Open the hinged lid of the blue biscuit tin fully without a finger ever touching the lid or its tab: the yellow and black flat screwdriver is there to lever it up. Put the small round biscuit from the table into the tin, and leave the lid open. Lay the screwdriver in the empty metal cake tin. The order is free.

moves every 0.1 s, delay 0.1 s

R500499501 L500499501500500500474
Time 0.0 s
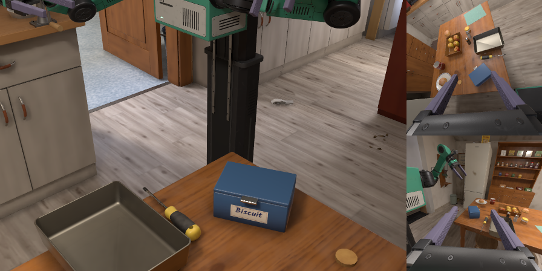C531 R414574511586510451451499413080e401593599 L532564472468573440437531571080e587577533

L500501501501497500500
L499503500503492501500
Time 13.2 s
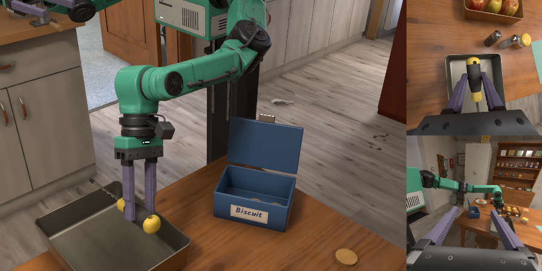C531 R414573511586510451451500413080e401593599 L471638401501589455430468436034e522585480

L500538501
L500533502
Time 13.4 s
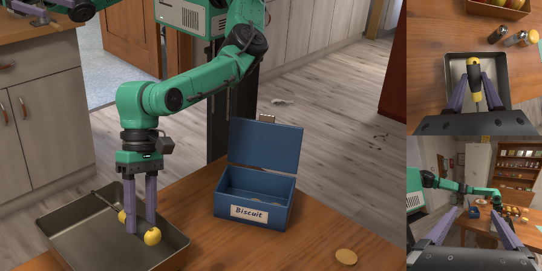C531 R414573511586510451451500413080e401593599 L471646401501589455430468436034e520587481

L500524502499501501500
L500516502
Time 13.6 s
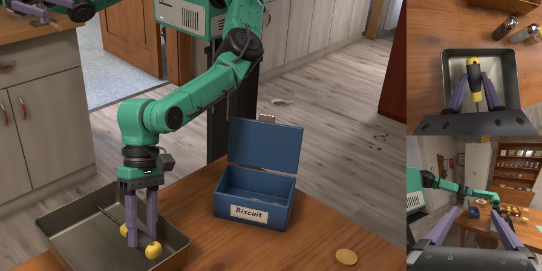C531 R414574511586510451451500413080e401593599 L471654401501589455430468436034e518589482

L501511502
L501505502
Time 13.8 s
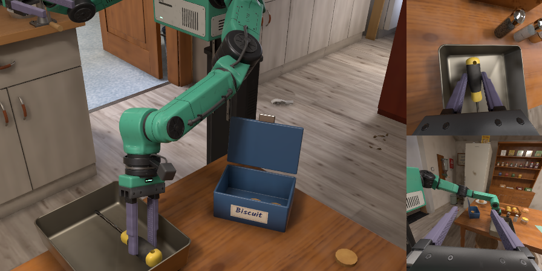C531 R414573511586510451451500413080e401593599 L471658401500589454430468437034e518591482

hold
hold
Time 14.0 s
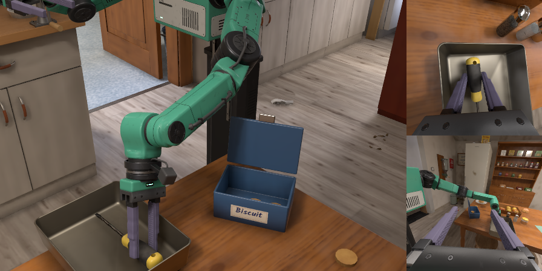C531 R414573511586510451451500413080e401593599 L471660401500589454430468437034e517591483

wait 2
L500499501500500500523
hold
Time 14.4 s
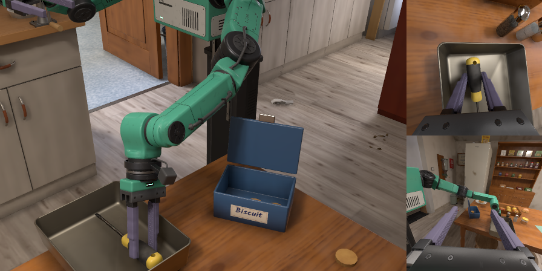C531 R414573511586510451451500413080e401593599 L471660401500589454430467437034e517591483

L501498502
hold
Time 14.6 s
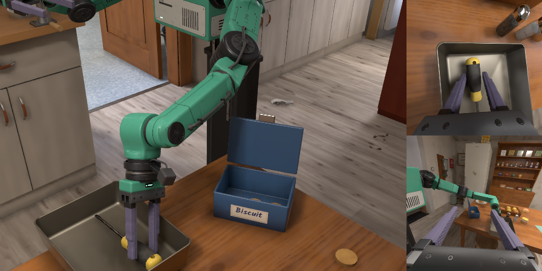C531 R414574511586510451451500413080e401593599 L470660401500589454430468437053e517591483

hold
hold
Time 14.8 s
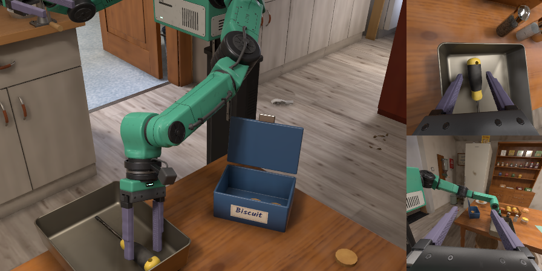C531 R414573511587510451451500413080e401593599 L471660401500589454430468437057e517591483

L501491502
L503476502
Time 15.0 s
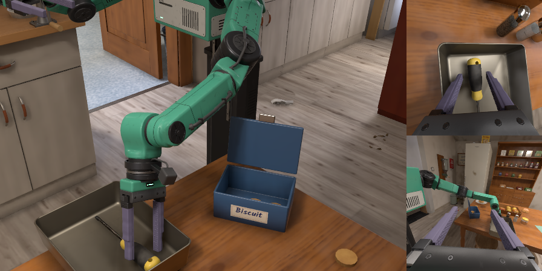C531 R414573511587510451451500413080e401593599 L471660401500589454430468437057e517591483

L506461502
R501499502 L509450502501500499500
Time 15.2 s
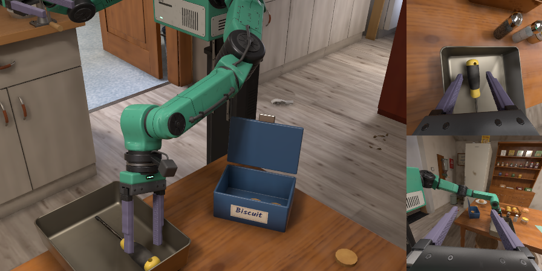C531 R414574511587510451451500413080e401593599 L471654401500589454430467437057e520590482

L514446503502500498500
L521446503502500498500
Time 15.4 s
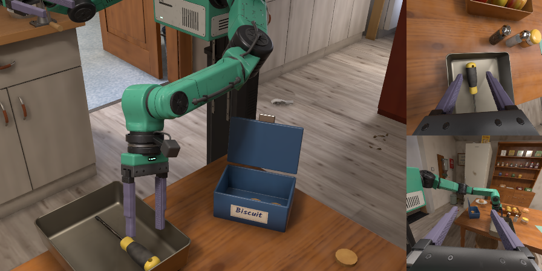C531 R414573511587510451451500413080e401593599 L473643401501589455429468437057e523587481

L530453503503500497500
L541462505503500496500
